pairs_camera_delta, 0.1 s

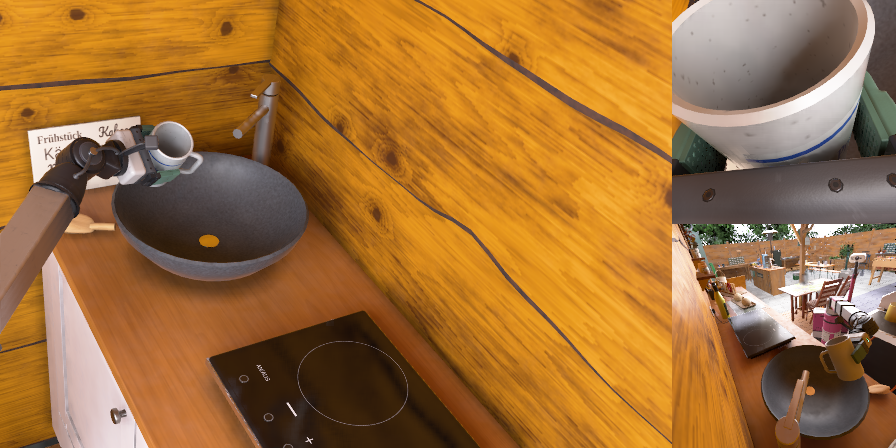R -350 -141 1586, 64 -14 75, 38 91 -16, 86. Camera 1089, 17 -80 -58

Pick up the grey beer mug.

position x=-4 y=-29 z=+43 rotation rx=+7.3 ry=-4.2 rz=+6.2 grip=-10
